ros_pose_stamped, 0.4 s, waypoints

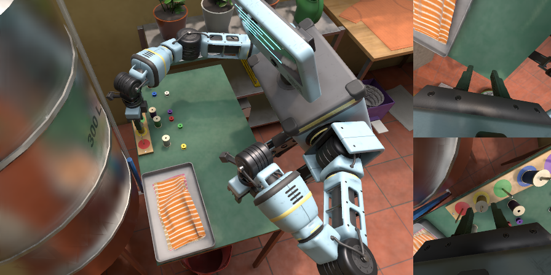R 654 -160 76, 0 -1 -100, -25 -97 1, 40. L 380 272 164, 0 0 -100, -93 -36 0, 40. Base. Camera 588 579 983, -15 -54 -82, -96 27 0
right_pose: {position: {x: 0.6542, y: -0.1596, z: 0.0764}, orientation: {x: 0.992, y: -0.125, z: 0.001, w: 0.005}}
right_gripper: {position: 0.0401}
left_pose: {position: {x: 0.3802, y: 0.2719, z: 0.1641}, orientation: {x: -0.825, y: 0.564, z: 0.002, w: 0.000}}
left_gripper: {position: 0.0403}
base: {forward: 0.0000, left: 0.0000, turn_left: 0.000}

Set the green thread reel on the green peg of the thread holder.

right_pose: {position: {x: 0.6541, y: -0.1595, z: 0.0906}, orientation: {x: 0.992, y: -0.125, z: 0.001, w: 0.005}}
left_pose: {position: {x: 0.3802, y: 0.2720, z: 0.1641}, orientation: {x: -0.825, y: 0.564, z: 0.002, w: 0.000}}
base: {forward: -0.0001, left: 0.0002, turn_left: 0.000}
